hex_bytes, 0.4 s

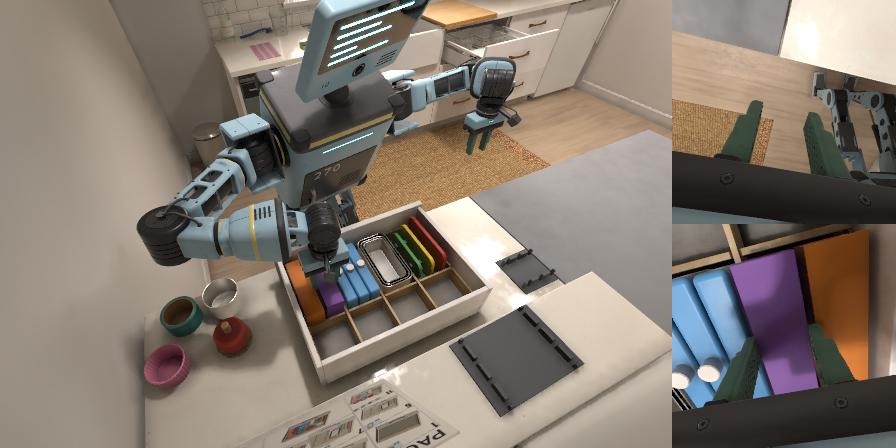R -68 697 453, -5 100 -2, -92 -6 -40, 46. L 413 606 872, 0 100 0, -92 0 -40, 41. Base. Camera 802, -4 73 68, 100 6 0

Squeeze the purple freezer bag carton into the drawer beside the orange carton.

8008008007F98027FF88E800800800800800800A1B800800800
